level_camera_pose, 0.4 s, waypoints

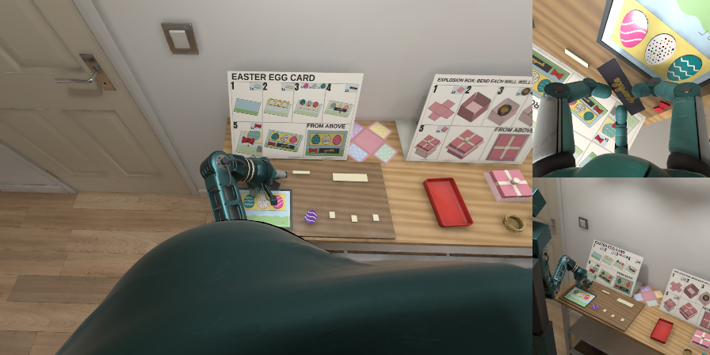R 1 731 387, 22 91 35, -97 21 7, 33, tips 0 -24 136, 23 13 137, -21 12 136. Base. Camera 812, 0 88 47, 100 0 0
R500683347522591535403521507033t500500500i500500500m500500500 B500500500

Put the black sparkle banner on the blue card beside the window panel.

R501688330505599514405509469018t500501499i496498498m501499500
